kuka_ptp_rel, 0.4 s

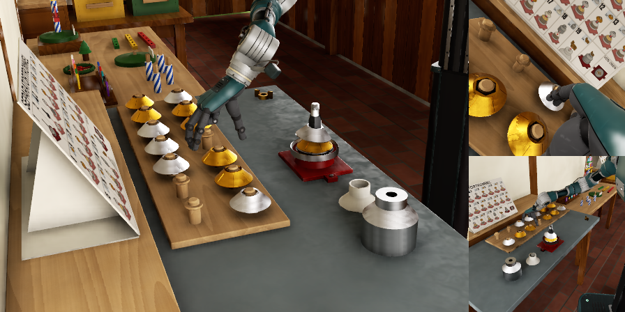R joints 35 43 -54 90 17 -65 67, 593 -243 78, 3 -2 -100, 93 -36 4, 96, tips 15 -12 123, 23 106 124, 6 106 125, -10 40 66, -21 39 59. Torso joints 824. Base. Camera 1467 656 615, -65 -63 -42, -68 73 -4

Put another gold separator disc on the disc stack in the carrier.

PTP_REL {A1 -2.00, A2 -2.62, A3 -0.64, A4 -5.66, A5 -2.97, A6 5.11, A7 0.62}
GRIP(89.3)
SET_thumb({thumb_x -1.0, thumb_y 4.9, thumb_z 1.0})
SET_index({index_x 0.0, index_y -4.0, index_z 0.5})
SET_middle({middle_x 0.0, middle_y -2.6, middle_z 0.0})
